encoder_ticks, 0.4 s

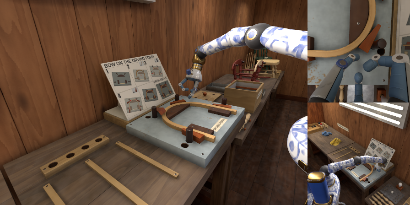R joints 79 71 13 39 13 79 -1, 318 -560 87, 36 26 -90, 26 -95 -17, 13, tips 0 -6 149, 16 10 108, -17 9 108. Torso joints 574. Base. Camera 648 295 414, -13 -92 -37, -98 17 -6
2948,2861,2194,2493,2191,2950,2039,13,0,-6,149,16,10,108,-17,9,108,574,0,0,2048

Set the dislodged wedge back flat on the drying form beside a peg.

2874,2779,2176,2537,2109,2967,1934,10,0,-1,147,16,10,108,-16,10,109,574,0,0,2048
